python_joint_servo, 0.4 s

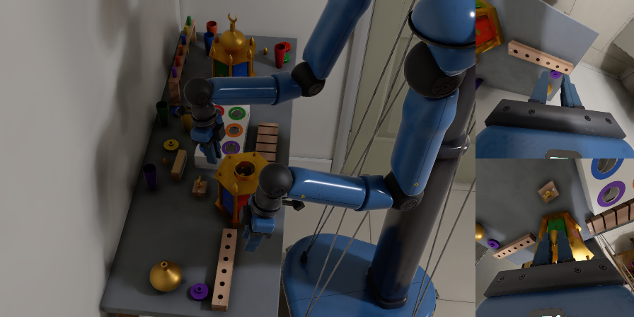R joints -13 14 92 9 -112 -130, 479 -94 172, -13 12 -98, -57 -82 -2, 16. L joints -1 -7 120 0 -99 -3, 431 213 187, 24 0 -97, 6 100 2, 27. Torso joints 815. Base. Camera 592 1054 1404, -11 -67 -73, -99 16 0
right.servo_j([-0.219, 0.246, 1.614, 0.158, -1.961, -2.263])
right.gripper.move(0.016)
left.servo_j([-0.010, -0.130, 2.099, -0.005, -1.724, -0.049])
left.gripper.move(0.027)
torso.move(0.815)
base.move(0.000, 0.000, 0.000)

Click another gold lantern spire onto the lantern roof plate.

right.servo_j([-0.342, 0.157, 1.810, 0.202, -1.982, -1.801])
right.gripper.move(0.000)
left.servo_j([-0.009, -0.131, 2.100, -0.005, -1.723, -0.049])
